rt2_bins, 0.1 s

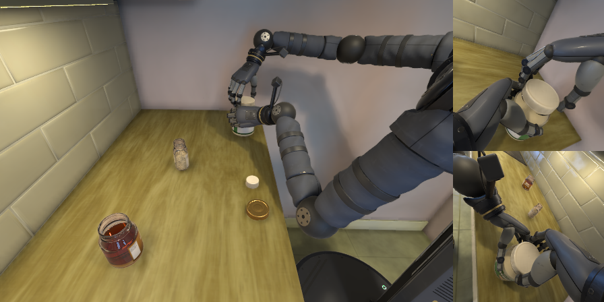R 620 57 136, 0 -1 -100, -3 100 -1, 73, tips 16 4 125, 21 92 125, 4 92 125, -12 87 122, -27 86 109. L 617 62 84, 61 -62 -50, -71 -70 -1, 82, tips 16 1 125, 21 -96 126, 4 -96 125, -12 -93 121, -28 -95 107. Camera 113 664 450, 58 -58 -57, -70 -71 1

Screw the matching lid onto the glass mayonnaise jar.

0 127 128 127 127 128 96 109 130 142 124 128 120 127 128 124 127 128 128 128 128 128 128 128 128 128 128 128 128 77 128 128 128 128 128 128 128 128 128 128 128 128 128 128 128
